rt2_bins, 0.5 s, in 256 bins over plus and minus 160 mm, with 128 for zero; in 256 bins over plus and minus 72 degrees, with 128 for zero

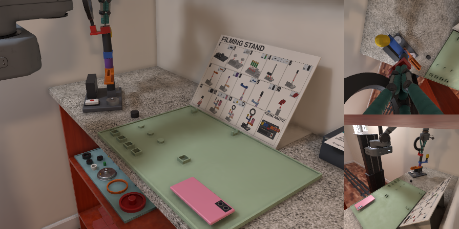R 484 328 1205, -7 4 -100, 90 -44 -8, 2. Camera -2 -810 1386, 52 74 -43, 82 -57 -1

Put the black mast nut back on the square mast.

0 128 128 139 128 128 128 255
